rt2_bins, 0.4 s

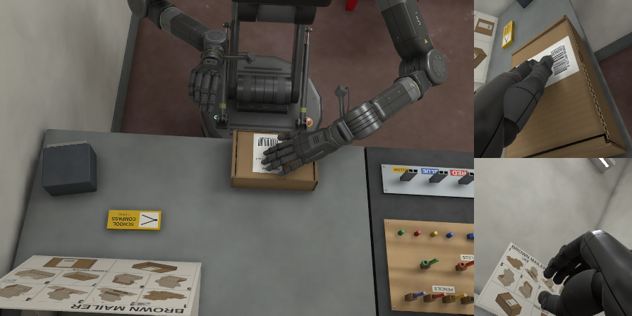R 407 -178 891, 94 -8 -34, 34 -2 94, 16, tips 15 31 124, 21 62 125, 4 62 125, -12 62 121, -27 65 109. L 496 73 806, 2 -2 -100, -19 98 -3, 29, tips 55 -104 74, 27 -144 97, 4 -153 103, -18 -145 97, -40 -121 88. Base. Camera 1014 -109 1920, -41 1 -91, -4 100 3

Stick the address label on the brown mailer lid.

0 129 127 127 128 128 128 212 128 128 128 128 128 128 128 128 128 128 128 128 128 128 128 118 126 146 128 128 128 188 128 128 128 128 128 128 128 129 129 128 128 128 128 128 128 128 128 128
